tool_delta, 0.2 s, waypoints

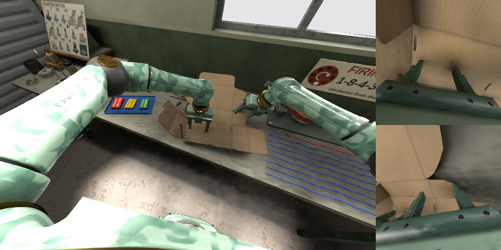R 271 444 428, -25 90 36, 96 29 -6, 66. L 51 487 370, -1 100 -6, 98 0 -21, 70. Base. Camera 510, 0 78 62, 100 0 0

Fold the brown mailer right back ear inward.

R495515520501501500500 L501499513499500500500 B500500500
